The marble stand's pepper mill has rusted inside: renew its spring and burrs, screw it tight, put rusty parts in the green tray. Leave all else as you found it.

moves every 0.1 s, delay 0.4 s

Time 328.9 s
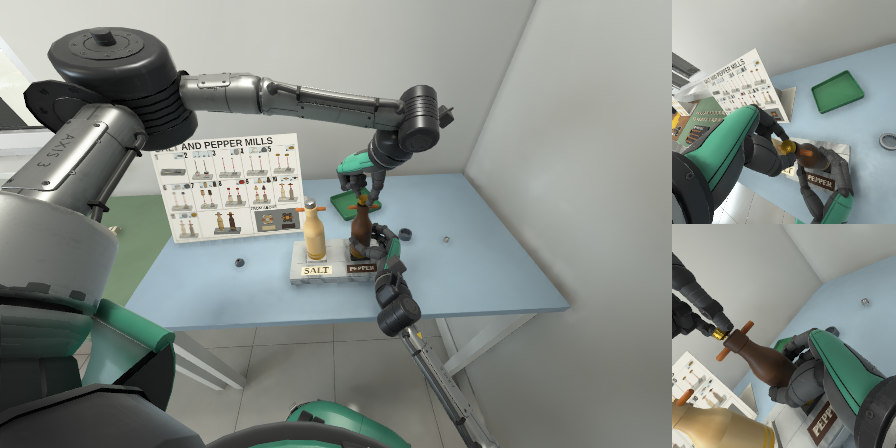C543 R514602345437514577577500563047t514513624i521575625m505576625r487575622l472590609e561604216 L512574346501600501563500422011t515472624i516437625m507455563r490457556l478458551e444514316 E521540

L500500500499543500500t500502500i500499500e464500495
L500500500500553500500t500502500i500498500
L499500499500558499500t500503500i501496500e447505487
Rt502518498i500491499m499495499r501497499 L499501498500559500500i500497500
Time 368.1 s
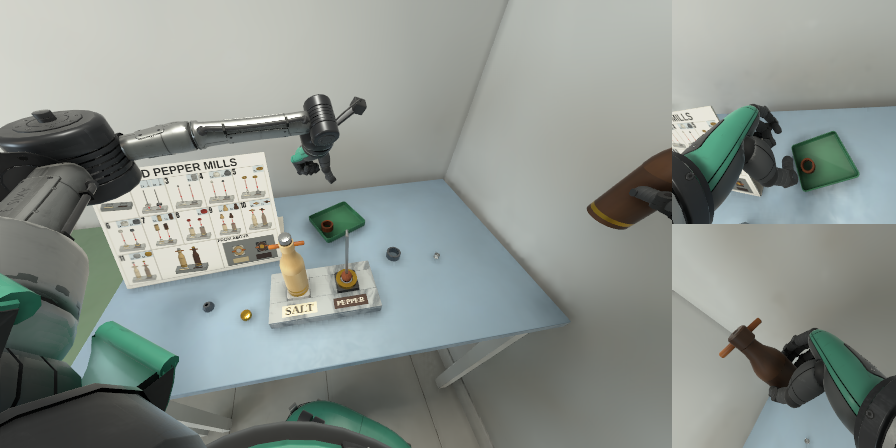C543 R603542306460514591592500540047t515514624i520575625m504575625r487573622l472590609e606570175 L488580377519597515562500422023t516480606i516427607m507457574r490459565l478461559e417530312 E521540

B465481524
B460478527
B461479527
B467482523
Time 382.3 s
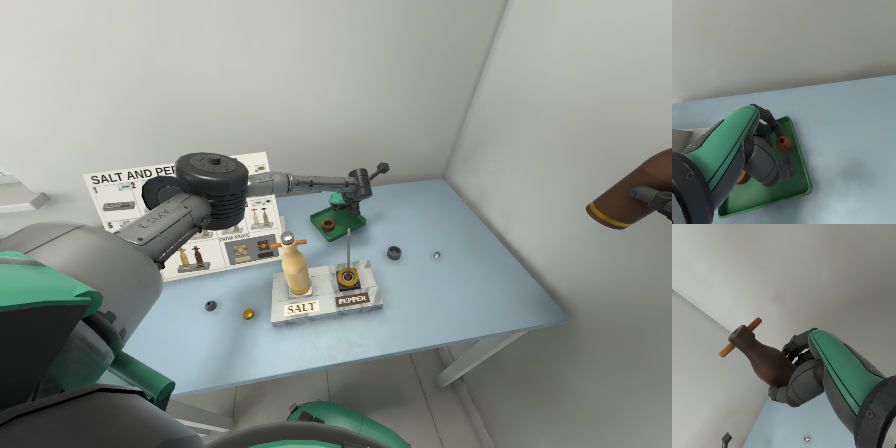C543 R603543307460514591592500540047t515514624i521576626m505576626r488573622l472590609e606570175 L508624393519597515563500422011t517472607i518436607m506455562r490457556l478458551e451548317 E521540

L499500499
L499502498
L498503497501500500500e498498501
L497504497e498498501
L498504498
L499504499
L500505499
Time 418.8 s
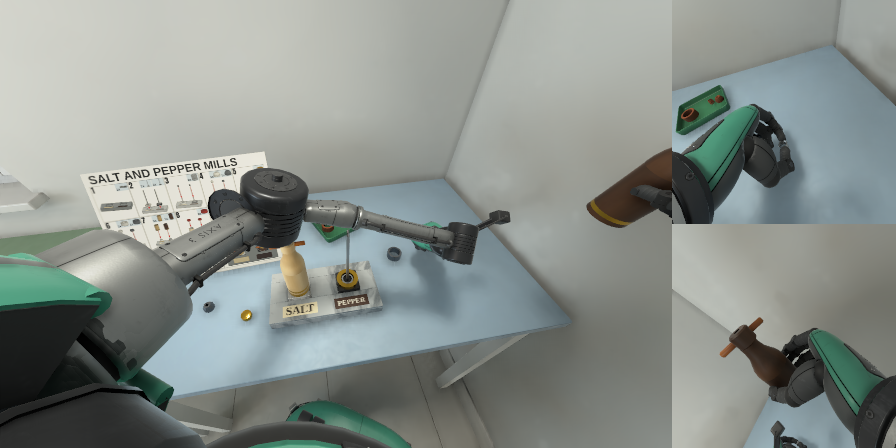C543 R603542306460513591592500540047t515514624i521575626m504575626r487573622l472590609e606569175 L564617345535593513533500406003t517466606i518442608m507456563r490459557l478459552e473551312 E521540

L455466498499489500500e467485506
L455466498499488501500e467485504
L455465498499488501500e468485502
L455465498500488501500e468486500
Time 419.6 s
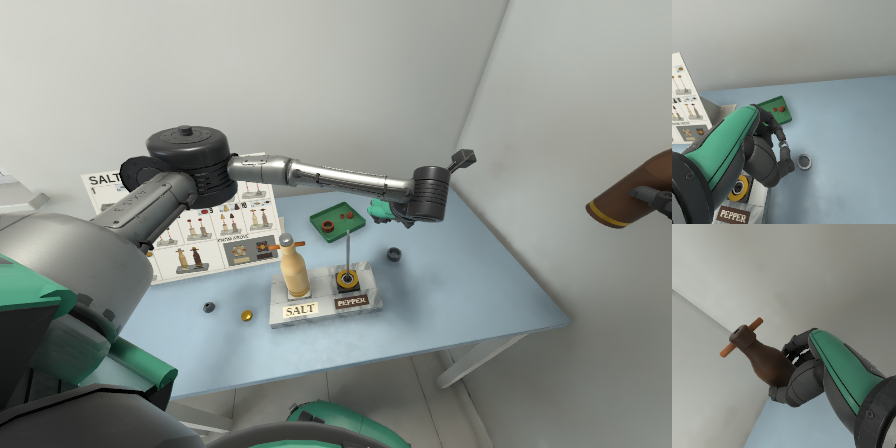C543 R603542307460513591591500540047t515514624i521575626m504575626r487573622l472590609e606570175 L531587343531592523558500419003t517466606i518442608m507455563r490457556l478458551e447537318 E521540

L477483499499494501500e485489497
L488491500e492491498
L495497500500498501500
L500498500500499500500
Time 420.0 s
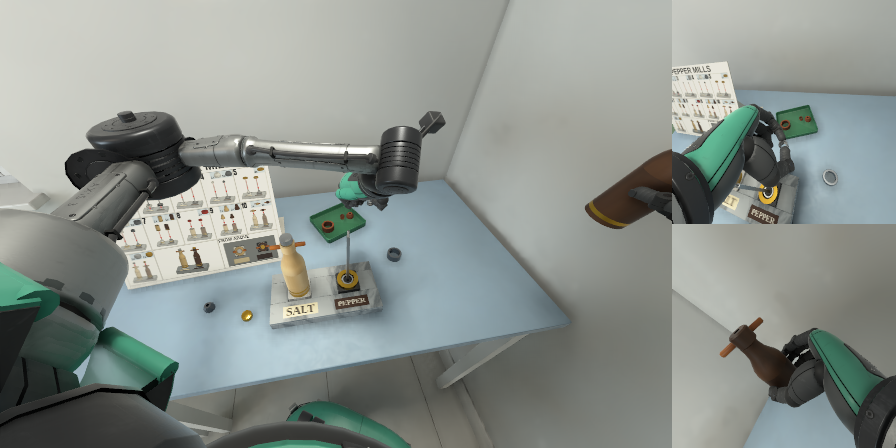C543 R603543307460513591591500540047t515514624i521575626m504575626r487573622l472590609e606570175 L514574343528592527569500428003t517466606i518442608m507455563r490457556l478458551e434532317 E521540

hold
hold
B497498502
B489494508
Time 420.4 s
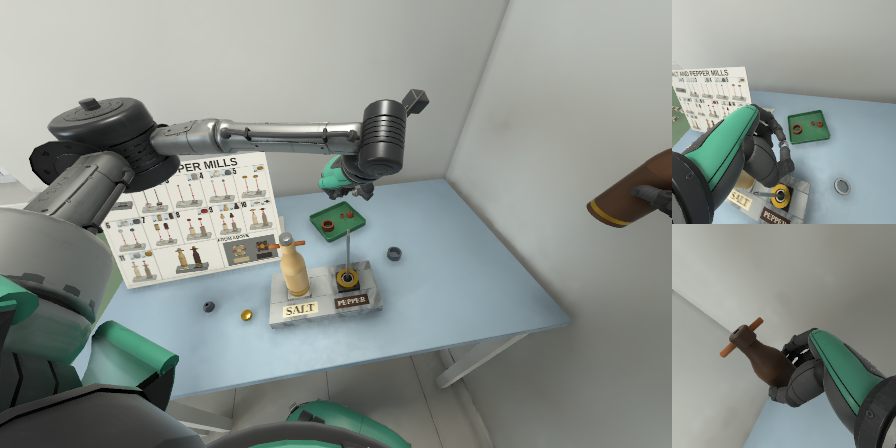C543 R603542306460513591592500540047t515514624i521575625m504575626r487573622l472590609e606569175 L507569343526592528573500432003t517466606i518442608m507455563r490457556l478458551e430529316 E521540

B477487515
B467481522
B462477525
L500497495 B462478526
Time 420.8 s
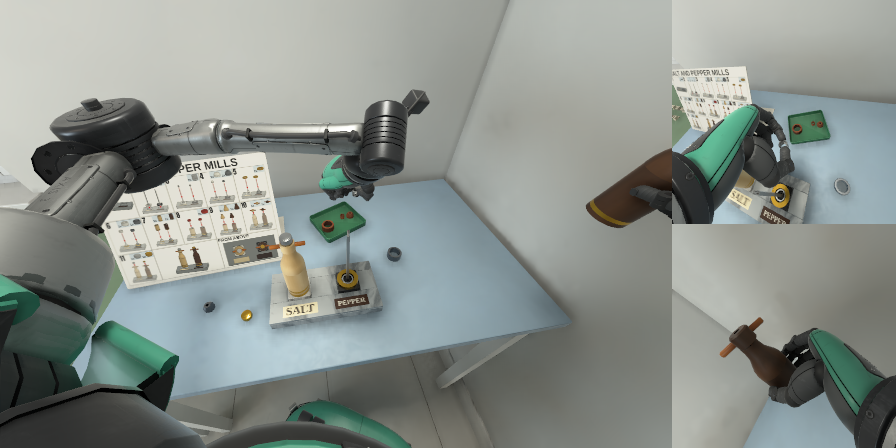C543 R603542306460514591592500540047t515514624i521575625m504575626r488573622l472590609e607569175 L508569342526592528574500432003t517466606i518442608m507455563r490457556l478458551e430529316 E521540

B467481523
B476486517
B488493508
hold
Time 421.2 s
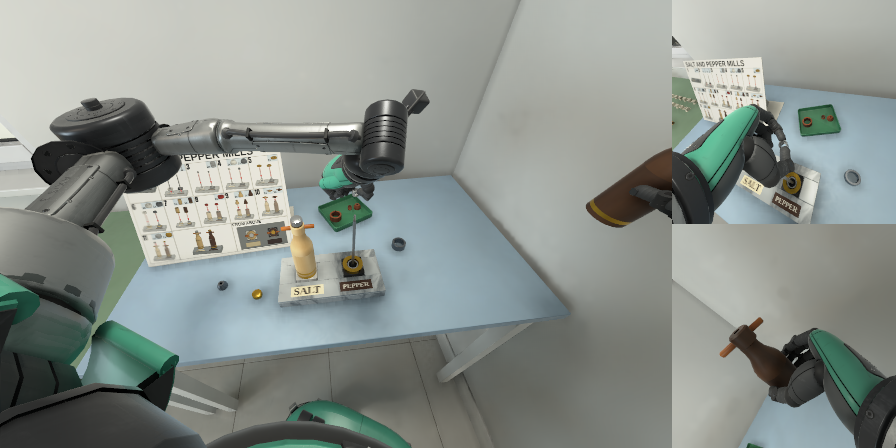C543 R603542307460513591592500540047t515514624i521575625m504575626r488573622l472590609e607569175 L508569342526592528573500432003t517466606i518442608m507455563r490457556l478458551e430529316 E521540

hold
hold
hold
hold
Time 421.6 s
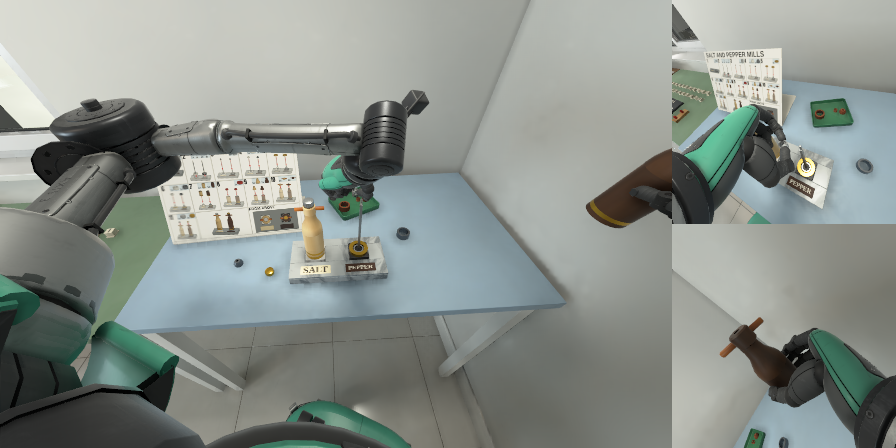C543 R603542307460513591592500540047t515514624i521575625m504575626r488573622l472590609e606570176 L508569343526592528574500432003t517466606i518442608m507455563r490457556l478458551e430529317 E521540

hold
hold
hold
hold
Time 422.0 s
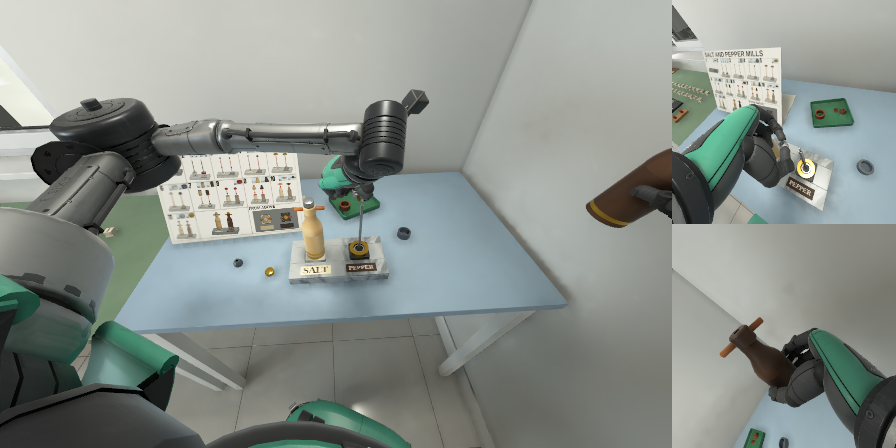C544 R603542306460514591592500540047t515514624i521575625m504575626r488573622l472590609e607569175 L508569342526592528574500432003t517466606i518442608m507455563r490457556l478458551e430529316 E521540

hold
hold
hold
hold
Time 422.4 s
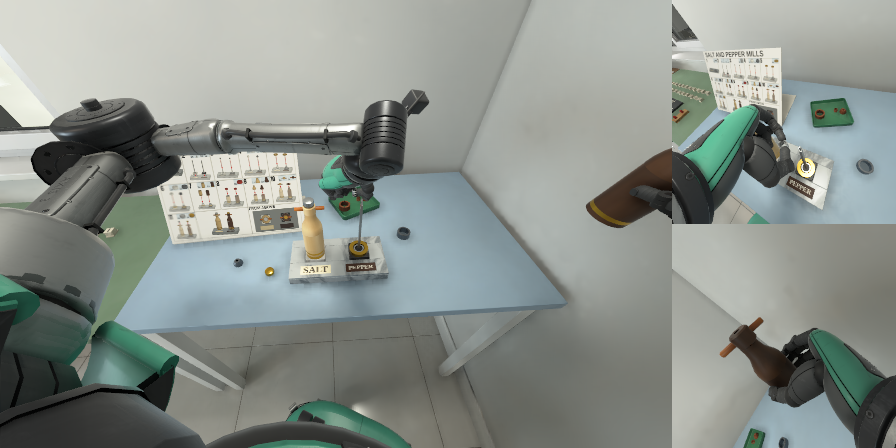C543 R603542306460514591592500540047t515514624i521575625m504575626r488573622l472590609e606569175 L508569342526592528574500432003t517466606i518442608m507455563r490457556l478458551e430529316 E521540

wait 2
L505502505
L510505510t501496499i501507496
L511510511
L509511508
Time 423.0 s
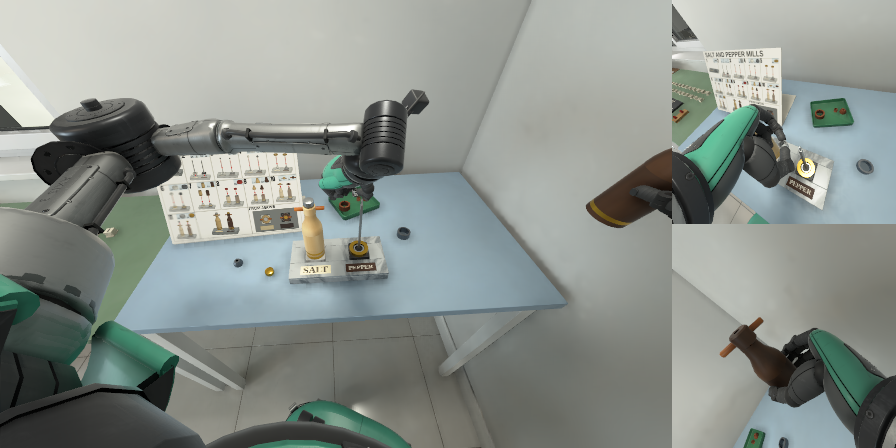C543 R603542306460514591592500540047t515514624i521575625m504575626r488573622l472590609e606569175 L508569342526592528574500432003t517466606i518442608m507455563r490457556l478458551e430529316 E521540

L504508504
L501503501
hold
hold
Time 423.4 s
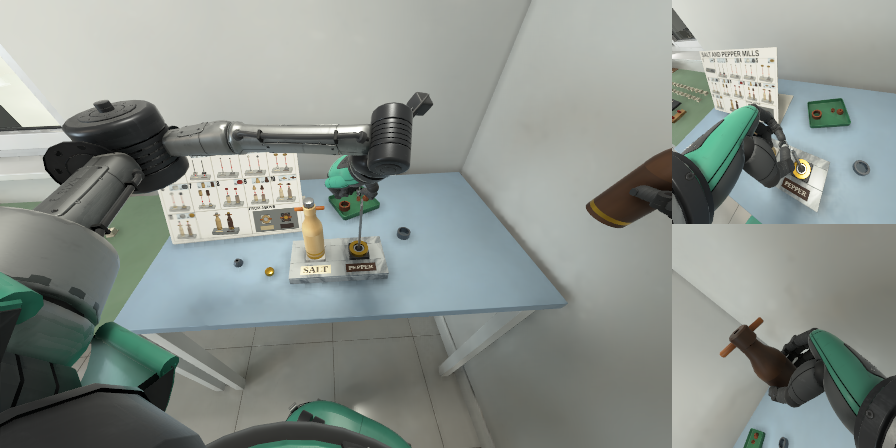C543 R603542306460514591592500540047t515514624i521575625m504575626r488573622l472590609e606569175 L511571346526593528574500432003t518467606i518442608m507455563r490457556l478458551e433530317 E521540

hold
hold
L500500500
L500501500
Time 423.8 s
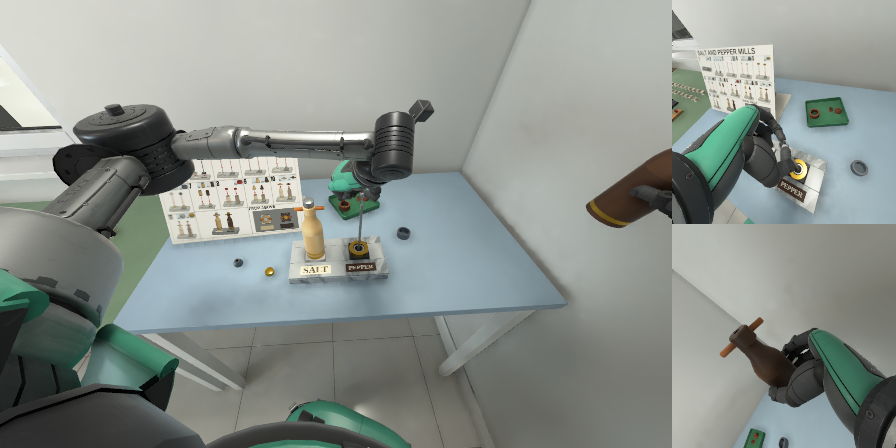C543 R603542306460513591592500540047t515514624i521575625m504575626r488573622l472590609e607569175 L512573347526592528574500432003t518467606i518442608m507455563r490457556l478458551e434531317 E521540

L500503499
L500504499
L500505500
L500505500
L500506500
Rt502518497i499489498 L500505500
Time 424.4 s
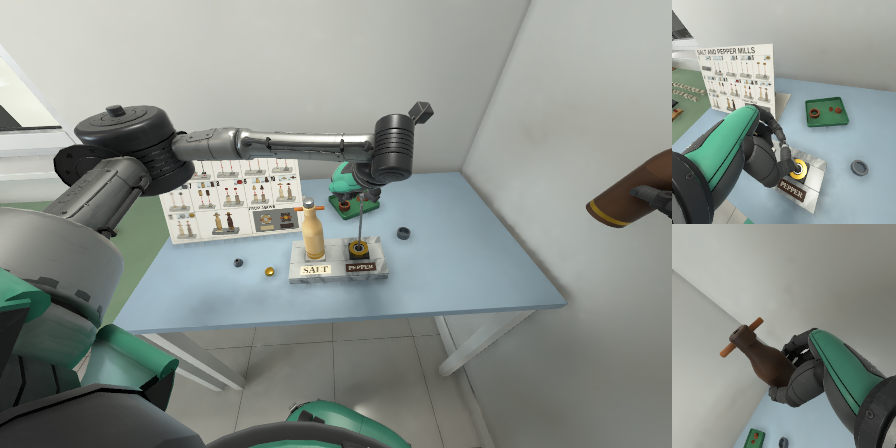C543 R603542306460513591592500540047t515514624i521575625m504575626r488573622l472590609e606569175 L512574347526592528574500432003t518467606i518442608m507455563r490457556l478458551e434531317 E521540

L500505500
L500505500
L500506500
L500506500
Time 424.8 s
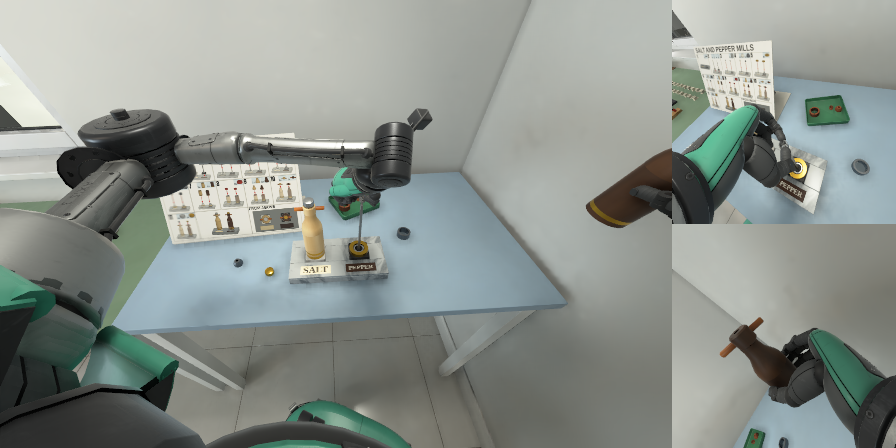C543 R603542306460513591592500540047t515514624i521575625m504575626r488573622l472590609e606569175 L512577347526593528574500432003t518467606i518442608m507455563r490457556l478458551e434532317 E521540

L500505499
L500505499
L500505499
L500505500
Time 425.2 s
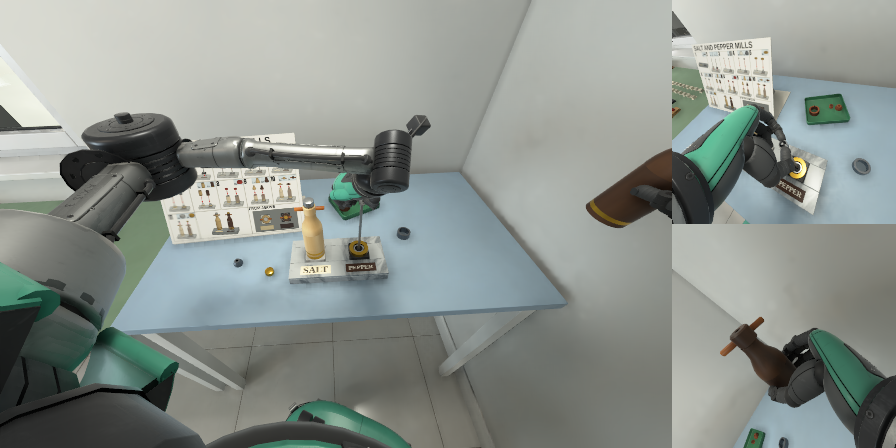C543 R603542306460513591592500540046t515514624i520575625m504575626r488573622l472590609e606569175 L512579347526592528574500432003t518467606i518442608m507455563r490457556l478458551e434533317 E521540

L500503500
hold
hold
L499508500e500500500
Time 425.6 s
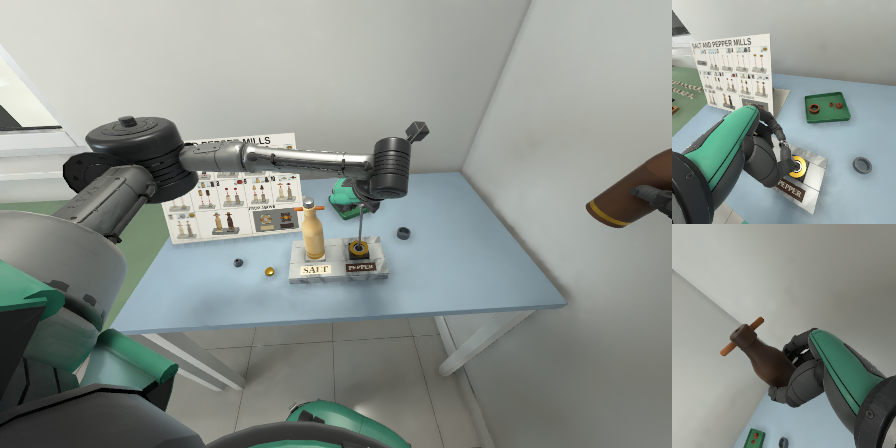C543 R603542306460514591592500540046t515514624i520575625m504575626r488573622l472590609e606569175 L512581347526592528574500432003t518467606i518442608m507455563r490457556l478458551e434535317 E521540

L499517500t500495497e501504500
L500527500e501509500
L500533499e502515499
L500537499e503515499
L499538499e503515499
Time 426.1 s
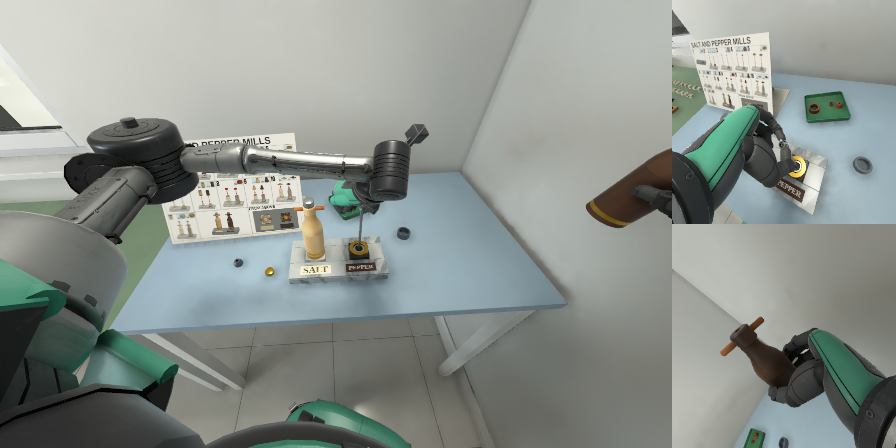C543 R603542306460513591592500540046t515514624i520575625m504575626r488573622l472590609e606569175 L512583347526592528574500432003t518467606i518442608m507455563r490457556l478458551e434535317 E521540

L500538500e504515499
L500536500
Rt500518497m500494498r500498499 L500530500
L500523499
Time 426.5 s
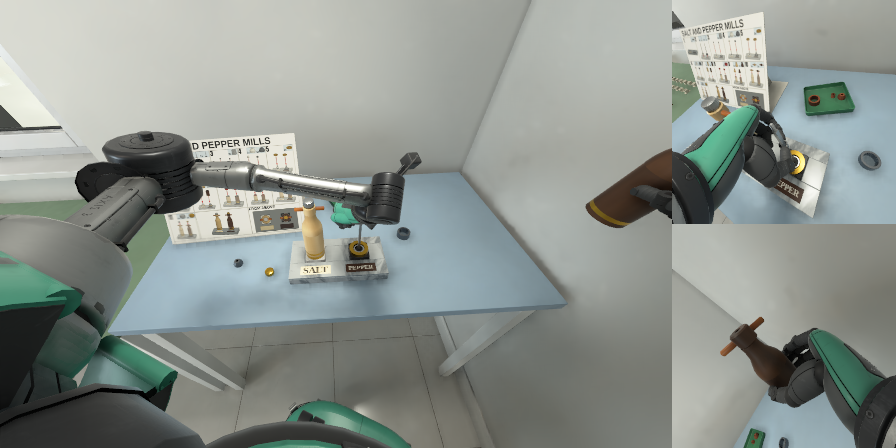C543 R603542307460513591592500540046t515514624i520575625m504575626r488573622l472590609e606569175 L512596347526593528574500432003t518467606i518442608m507455563r490457556l478458551e435540317 E521540

L500512500
hold
L500499500
hold
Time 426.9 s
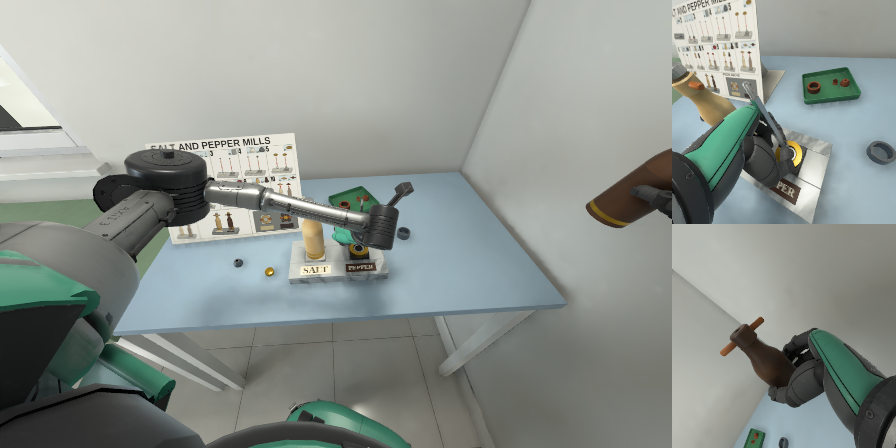C543 R603542306460514591592500540046t515514624i520575625m504575626r487573622l472590609e606569175 L512610347526593528574500432003t518467606i518442608m507455563r490457556l478458551e437546316 E521540

hold
L499500500
L499501500
L499503499
L499504500
L500505500
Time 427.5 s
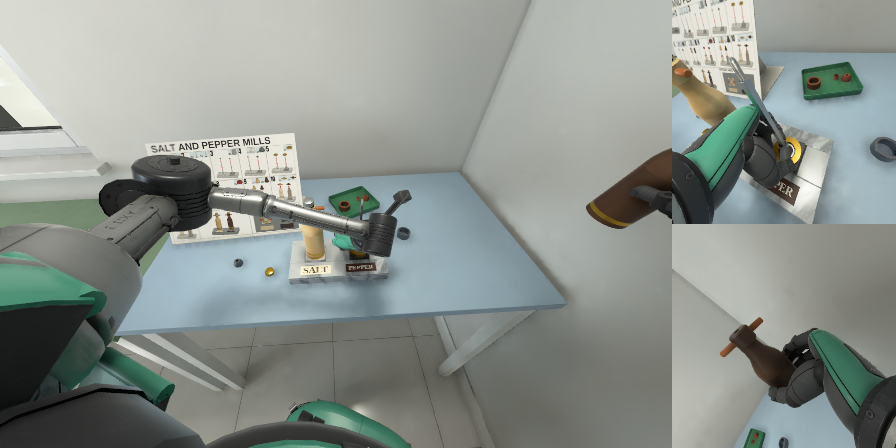C543 R603542306460514591592500540046t515514624i520575625m504575625r487573621l472590609e606569175 L512613347526592528574500432003t518467606i518442608m507455563r490457556l478458551e437548316 E521540

L500505500
L500505499
L499505499
L500505500
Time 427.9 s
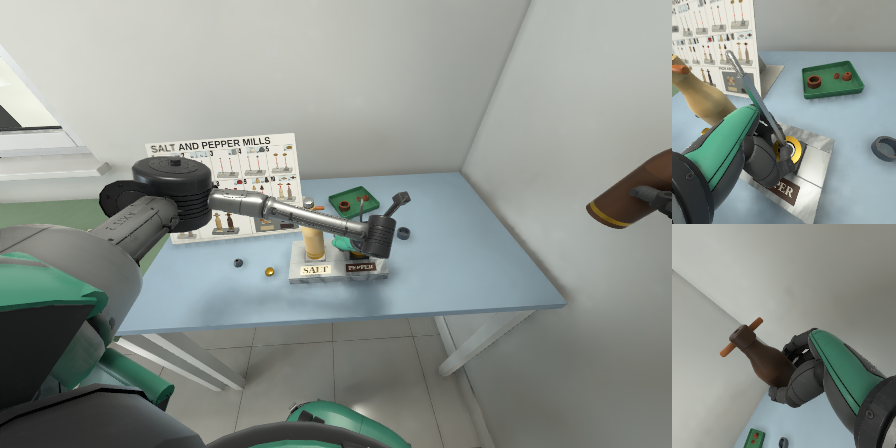C543 R603542306460513591592500540046t515514624i520575625m504575625r487573621l472590609e606569175 L512615347526592528574500432003t518467606i518442608m507455563r490457556l478458551e437548316 E521540

L500505500
L500505500
L500505499
L500505500
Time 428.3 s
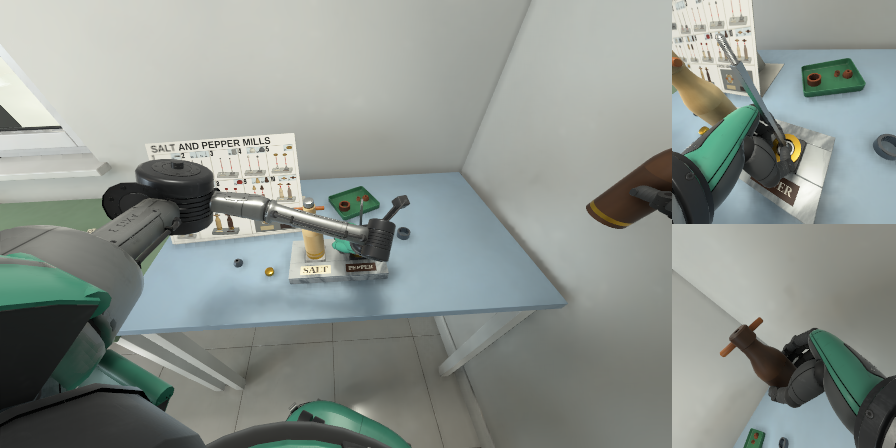C543 R603542306460513591592500540046t515514624i520575625m504575625r487573621l472590609e606569175 L512617347526592528574500432003t518467606i518442608m507455563r490457556l478458551e437549316 E521540

L500505500
L500500500
hold
hold
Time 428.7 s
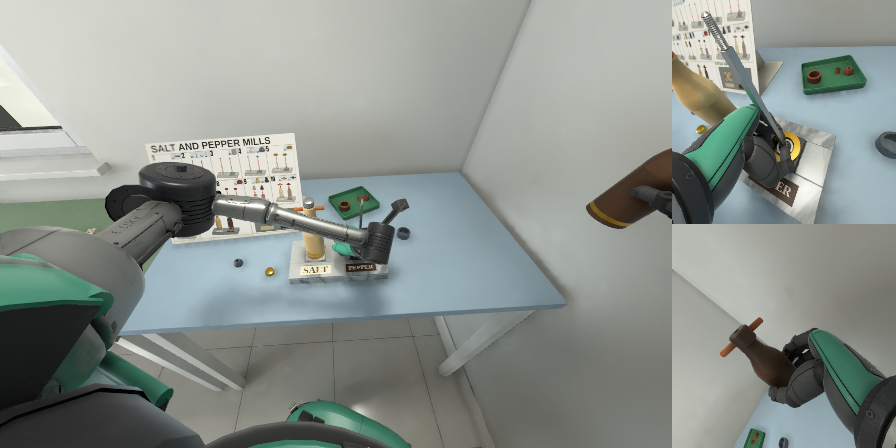C543 R603542306460513591592500540046t515514624i520575625m504575625r487573621l472590609e606569175 L512619347526592528574500432003t518467606i518442608m507455563r490457556l478458551e438550316 E521540

hold
hold
L499500500
hold
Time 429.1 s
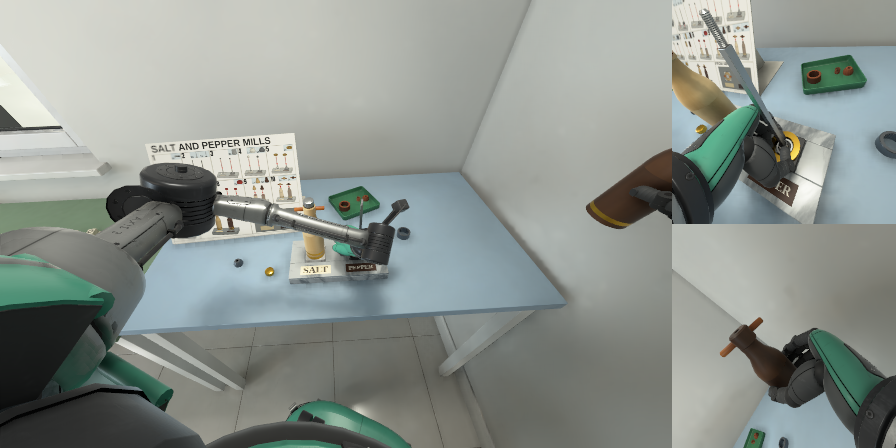C543 R603542306460514591592500540046t515514624i520575625m504575625r487573621l472590609e606569175 L512619347526592528574500432003t518467606i518442608m507455563r490457556l478458551e438550316 E521540

L499499500
L500498500
L500498500
L500498500
Rt499518498i500490498m501495499r500499500
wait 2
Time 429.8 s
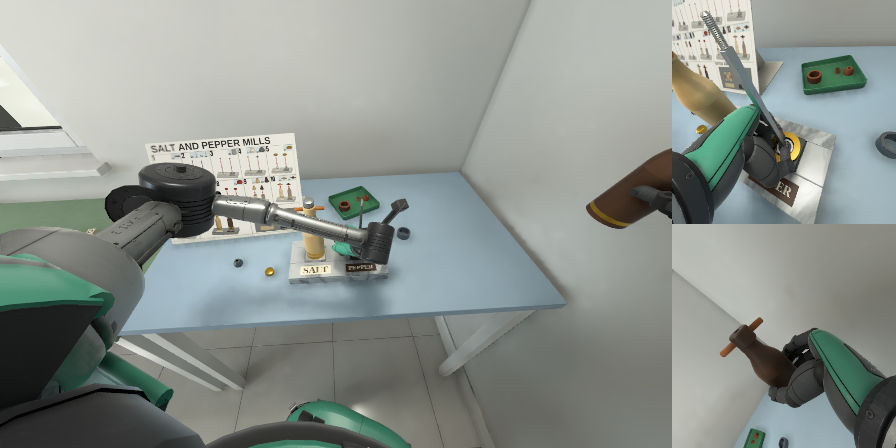C543 R603542306460513591592500540046t515514624i520575625m504575625r487573621l472590609e606569175 L512619347526592528574500432003t518466606i518442608m507455563r490457556l478458551e437550316 E521540

Lt500498499i501504498
Rt502519497 Lt500499500i500501500
Lt500501500i500499500
Lt500502500i500498500
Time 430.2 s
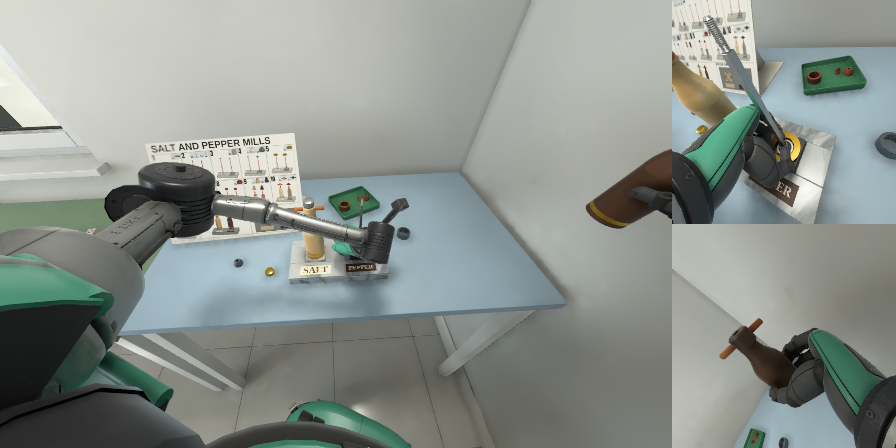C543 R603542306460513591592500540047t513513624i520575625m505575625r487573622l472590609e606569175 L512618347526592528574500432003t518466606i518442608m507455563r490457556l478458551e437550316 E521540

Lt500503500i500498499
Lt500503500i500497499
Lt500508501i499492500m500501504r500501502l500501501
Lt499511500i498488500m500501506r500502506l501503503
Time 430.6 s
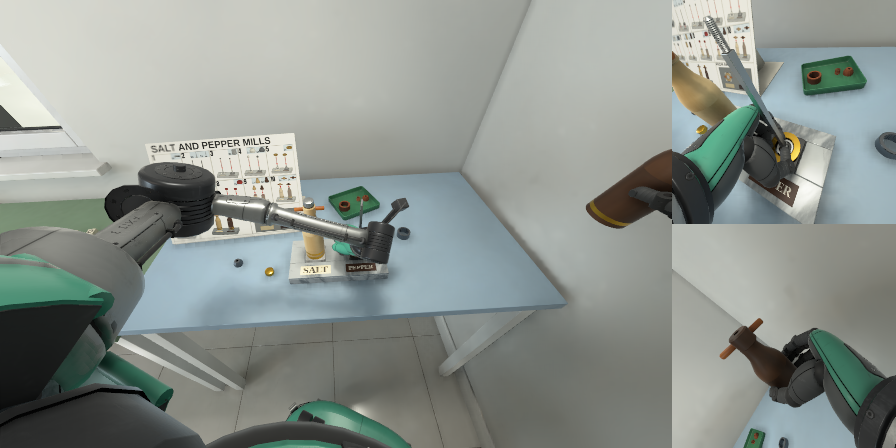C543 R603542306460513591592500540046t513513624i520575625m505575625r487573622l472590609e606569175 L512618347526592528574500432005t518467606i518440608m507455563r490457556l478458551e437550316 E521540

Rt503518497i500490498 Lt499508500m500500506r500501504l501502506
Lm500500506r500503504l501501503
Lm500500505r500502504l500500502
Lm500500504l500500502
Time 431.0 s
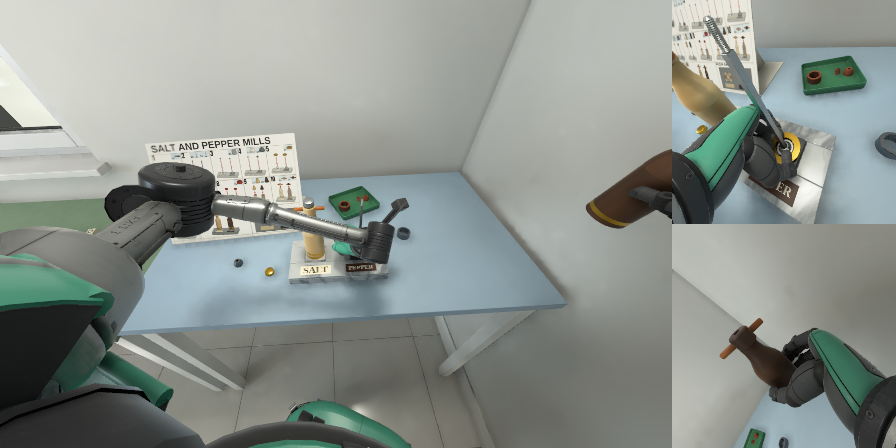C543 R603542306460513591592500540046t513514624i520575625m505575625r487573622l472590609e606569175 L512618347526592528574500432014t518474607i518434608m507456565r490458557l478459551e437550316 E521540

L500495500
L500485500r500500502
L498472497l500500502
L495461491r500499501
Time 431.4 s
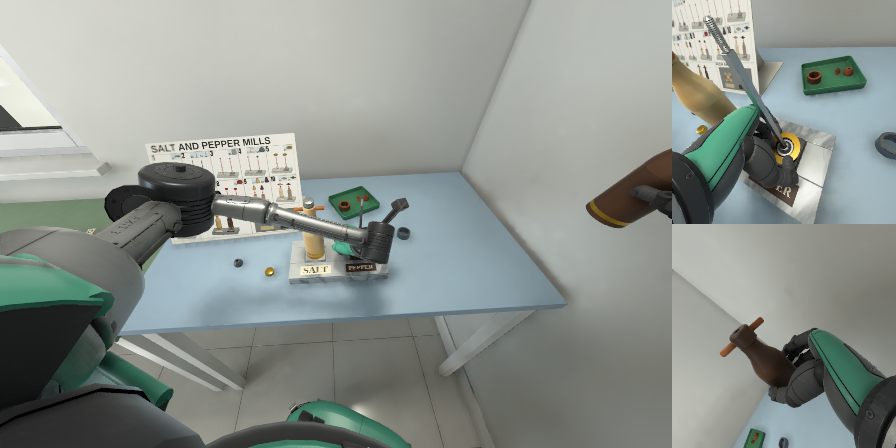C543 R603542306460513591592500540046t515514624i521575625m505575625r487573622l472590609e606569175 L512618347526592528574500432023t517480607i516427608m507457573r490461563l478460556e437550316 E521540

L492454486r500499501e487481501
L491448484l501500501e488477501
L492444487e490475501
L496442492e494477501
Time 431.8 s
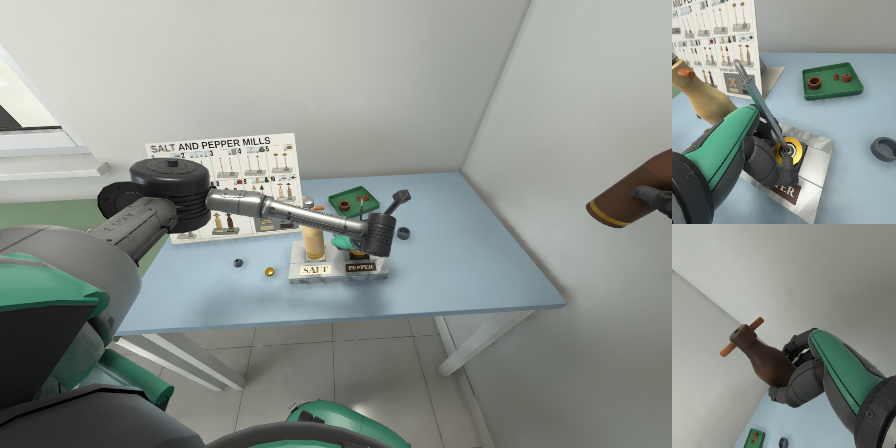C543 R603542306460513591592500540046t515514624i521575625m505575625r487573622l472590609e606569175 L511611346526592528573500432024t517480606i516427608m506456574r490461565l478460558e436548316 E521540

L499441498e497476501
L499443502500501500500e498475500
L497453508500504500500e492471498
L493469517500510500500e480476493
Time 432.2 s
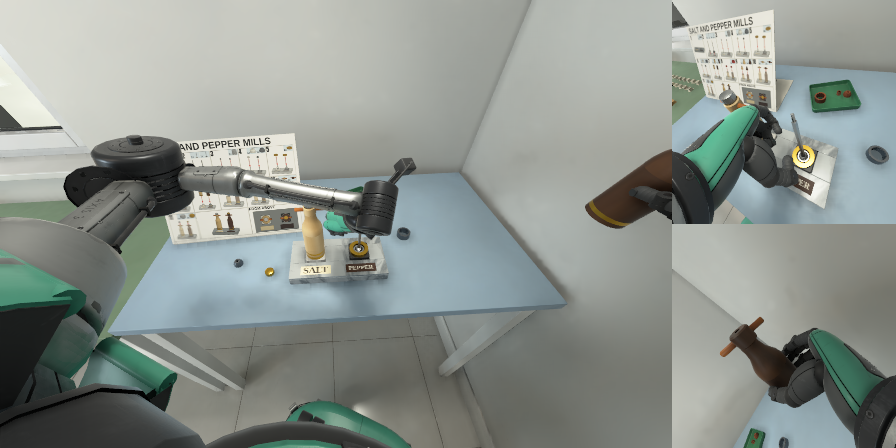C543 R603542307460513591592500540046t515514624i521575625m505575625r487573622l472590609e606570175 L508590340526592528573500432024t517480606i516427608m507456574r490460566l479460559e431540316 E521540

L489486528500517500500e468489489
L484500539500524500500e459502484
L479513544500529500500e452513479
L477515544500532500500
